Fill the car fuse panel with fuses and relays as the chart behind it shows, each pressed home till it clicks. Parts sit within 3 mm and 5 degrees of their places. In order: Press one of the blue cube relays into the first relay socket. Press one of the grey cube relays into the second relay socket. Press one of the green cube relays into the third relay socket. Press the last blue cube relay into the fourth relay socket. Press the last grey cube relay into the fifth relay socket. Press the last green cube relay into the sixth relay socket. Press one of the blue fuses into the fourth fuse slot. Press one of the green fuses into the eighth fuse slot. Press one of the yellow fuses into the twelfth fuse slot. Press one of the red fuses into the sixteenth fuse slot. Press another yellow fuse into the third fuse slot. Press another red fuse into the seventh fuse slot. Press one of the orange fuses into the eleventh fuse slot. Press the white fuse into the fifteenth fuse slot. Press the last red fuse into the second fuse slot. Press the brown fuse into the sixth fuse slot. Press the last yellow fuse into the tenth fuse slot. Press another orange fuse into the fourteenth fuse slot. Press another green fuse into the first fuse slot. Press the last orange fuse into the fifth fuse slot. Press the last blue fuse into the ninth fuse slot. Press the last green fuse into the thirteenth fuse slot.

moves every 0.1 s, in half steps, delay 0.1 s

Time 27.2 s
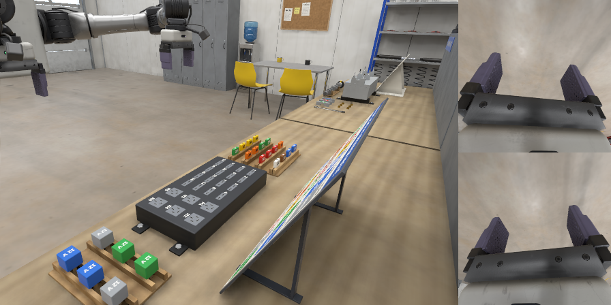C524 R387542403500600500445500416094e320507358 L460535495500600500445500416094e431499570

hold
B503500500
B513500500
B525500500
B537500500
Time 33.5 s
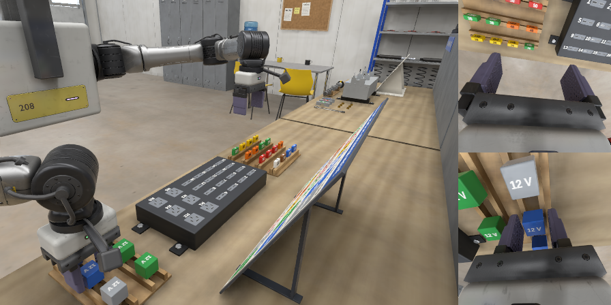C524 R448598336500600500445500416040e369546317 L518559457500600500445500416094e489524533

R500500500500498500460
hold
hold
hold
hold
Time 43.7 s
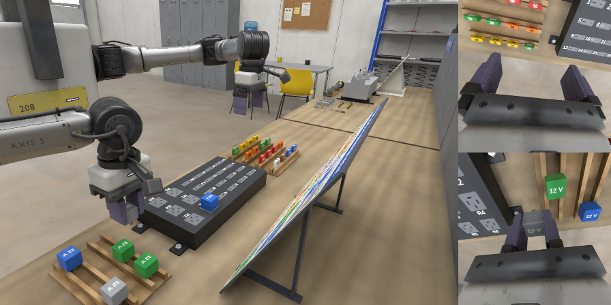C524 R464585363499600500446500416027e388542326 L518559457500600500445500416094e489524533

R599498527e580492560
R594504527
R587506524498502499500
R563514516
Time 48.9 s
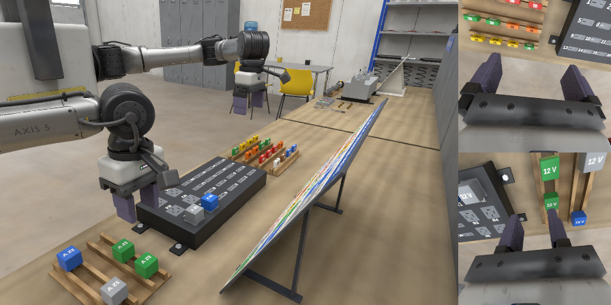C524 R461581351500600500445500416040e384539323 L518559457500600500445500416094e489525533

R471552482
R492542495
R500524500
hold
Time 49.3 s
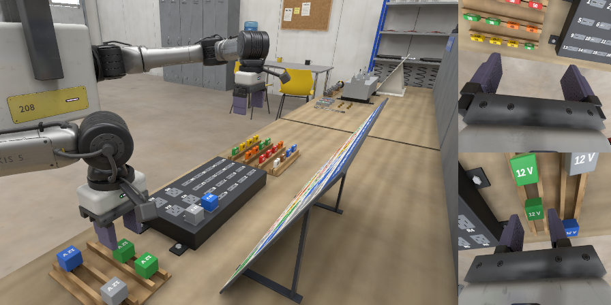C524 R457590349500600500445500416040e380544321 L518559457500600500445500416094e489525533

hold
hold
R501512498
R501524498
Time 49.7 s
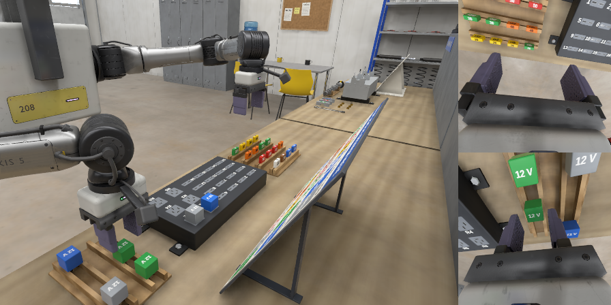C524 R457592349500600500445500416040e380544322 L518559457500600500445500416094e489525533

R500536500
R500538500
R500526500
hold
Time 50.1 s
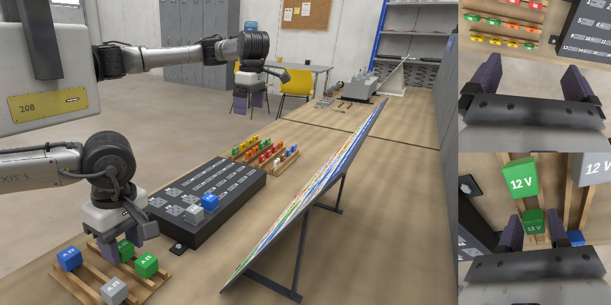C524 R457598349500600500446500416040e380548322 L518559457500600500445500416094e489525533

hold
R500500500500498500460
hold
R500500500500500500500
hold
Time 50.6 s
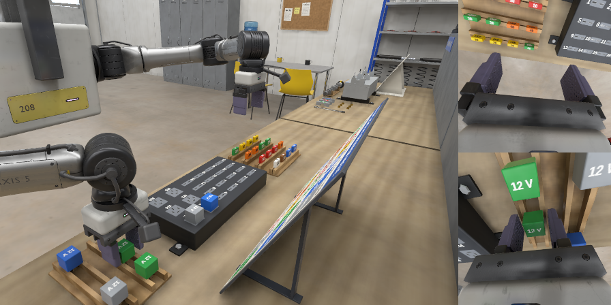C524 R457598349500600500446500416029e380548322 L518559457500600500445500416094e489525533

hold
hold
hold
hold
R501476503
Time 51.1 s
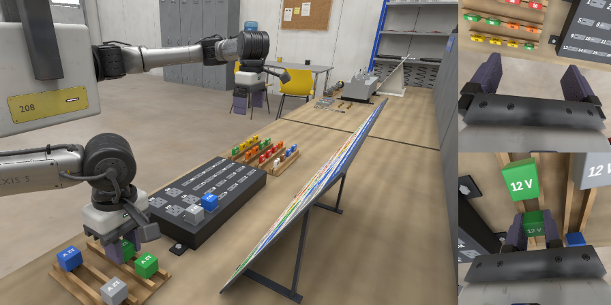C524 R457598349500600500446500416027e380548322 L518559457500600500445500416094e489525533

R505454508e509472501
R521444530
R540448556
R553464576
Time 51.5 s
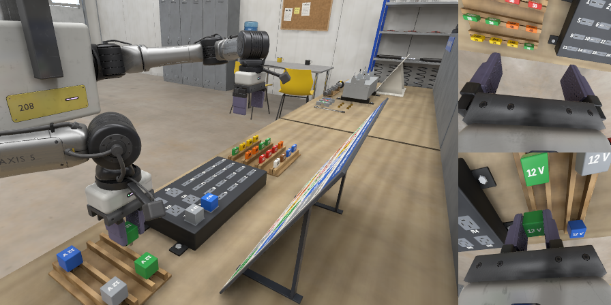C524 R461587355500600500446500416027e386542325 L518560457500600500445500416094e489524533

R560480585
R560494588
R559498587e571492559
R558502584
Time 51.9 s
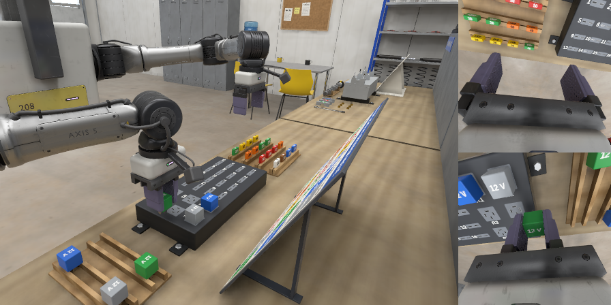C524 R474585374500600500446500416027e401541337 L518560457500600500445500416094e489524533

R553504576
R537512557
R524518534
R510514514
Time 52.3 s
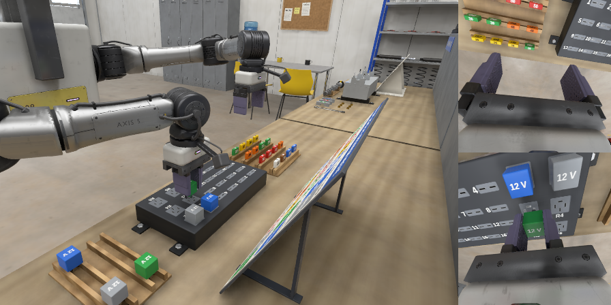C524 R483587387500600500446500416027e411542348 L518559457500600500445500416094e489525533

hold
hold
R498500499
R498502499
R498506499
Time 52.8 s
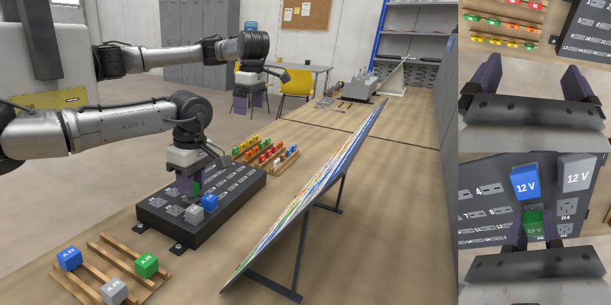C524 R483588387500600500446500416027e411543348 L518559457500600500445500416094e489525533

R500508500
R500512500
R500512500
R500510500
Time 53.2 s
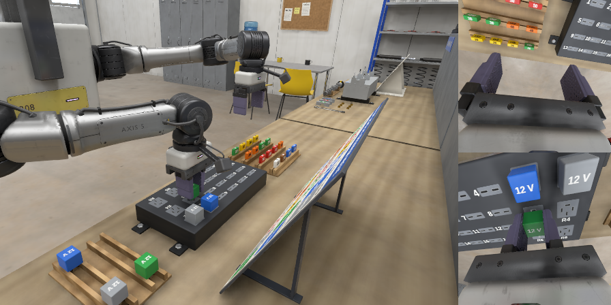C524 R483589387500600500446500416027e411544348 L518559457500600500445500416094e489525533

hold
hold
R498520499
R498530499
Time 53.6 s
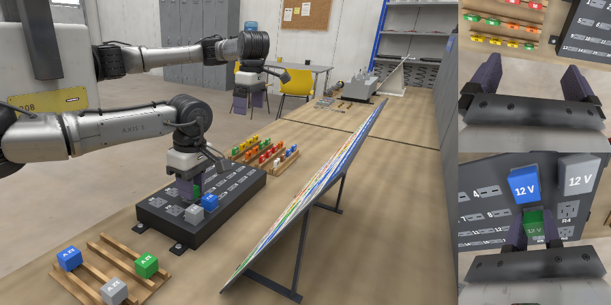C524 R483590387500600500446500416027e411544348 L518559457500600500445500416094e489525533

R498536499
R498542499
R498542499
hold
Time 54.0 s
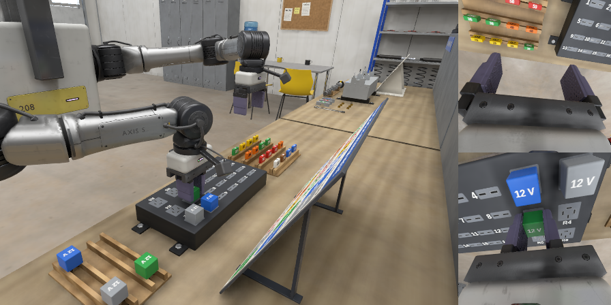C524 R483591387500600501446500416027e411545348 L518560457500600500445500416094e489525533

hold
R498520499
R498506499
R498500499
R500496500
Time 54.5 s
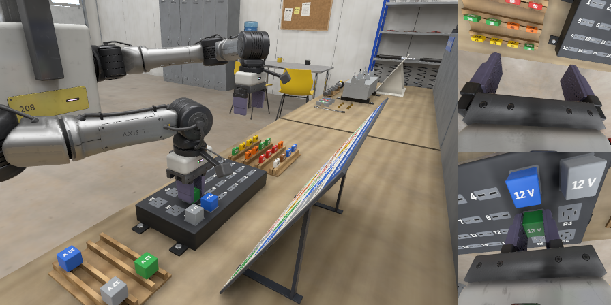C524 R483591387500600500446500416027e411545348 L518560457500600500445500416094e489525533

hold
hold
hold
R500496500498500499513
hold
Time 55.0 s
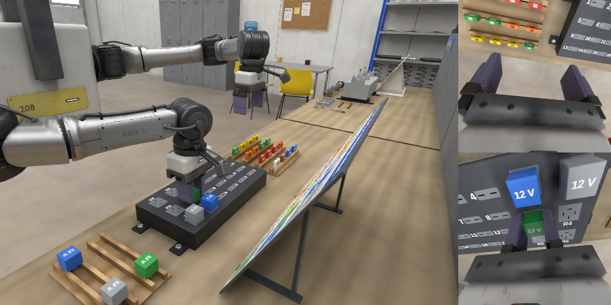C524 R483591387500600500446500416027e411545348 L518559457500600500445500416094e489525533

hold
hold
hold
hold
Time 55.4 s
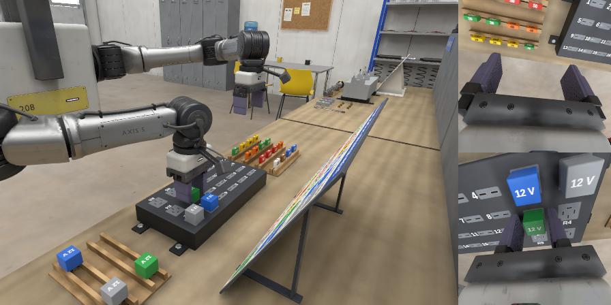C524 R483591387500600500446500416040e411545348 L518559457500600500445500416094e489525533

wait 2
R498476499e499482497
R493452496e496466491
R476440475
R451444455
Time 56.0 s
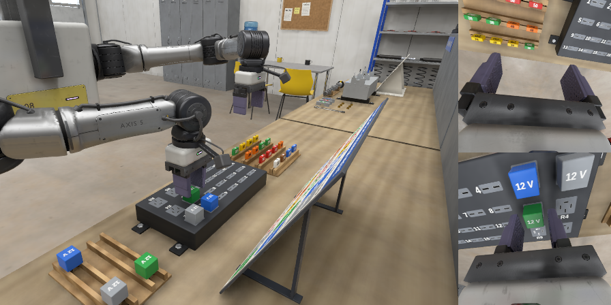C524 R481582385501600499446500416040e409539345 L519559458500600500445500416094e489524533

R431458437
R424476430
R420490428
R418496427
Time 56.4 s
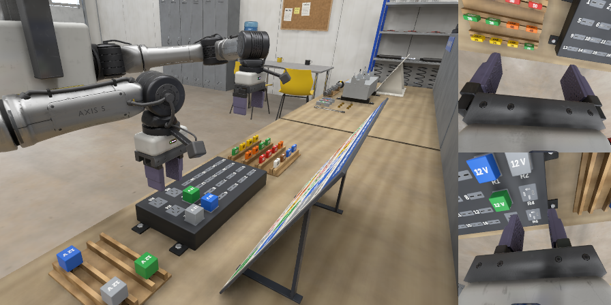C524 R467576373501600499446500416040e394538330 L518559457500600500445500416094e489524533

R417502426e412498442
R417504426e410494448
R420510428
R422520429
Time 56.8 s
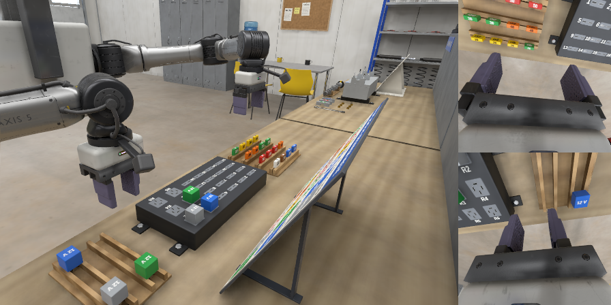C524 R450576356501600499446500416040e374538318 L518560457500600500445500416094e489525533

R433538438
R446552451
R469554474
R489546491
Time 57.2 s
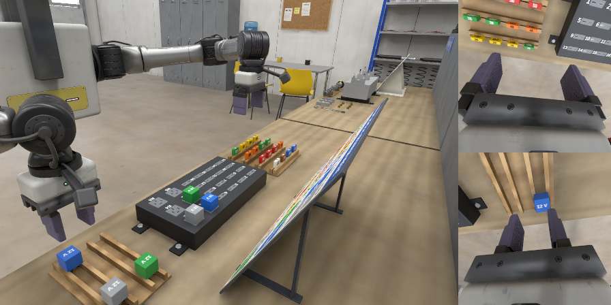C524 R436585344501600500446500416040e360542314 L518559457500600500445500416094e489524533

R500526500
hold
hold
R501512498
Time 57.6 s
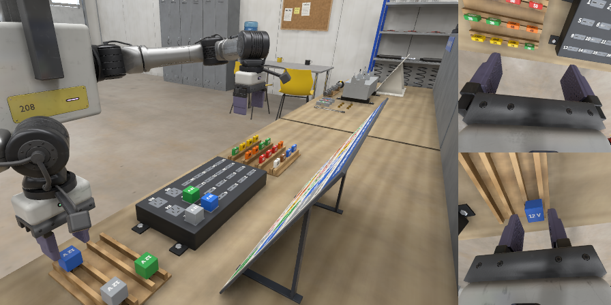C524 R436590344500600500446500416040e359544314 L518559457500600500445500416094e489524533

R503526499502502501500
R502536501
R500538500500500500500
R498524499
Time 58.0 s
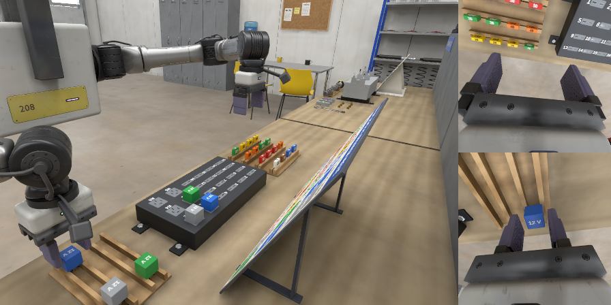C524 R436596344500600500445500416040e360547314 L518559457500600500445500416094e489524533

R499508502
hold
hold
R500500500500500500460
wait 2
